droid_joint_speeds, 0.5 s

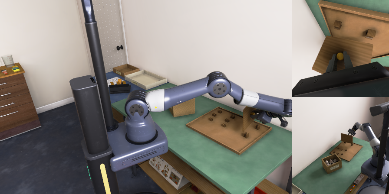R joints 28 82 26 49 97 19, 667 -131 120, 7 81 -58, -76 -32 -56, 22. Torso joints 562. Base. Camera -238 -882 782, 33 84 -43, 91 -40 -9

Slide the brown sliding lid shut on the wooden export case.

[-0.06, -0.15, -0.01, -0.14, 0.28, -0.47, 1.00, 0.000, 0.000, 0.000, 0.000]
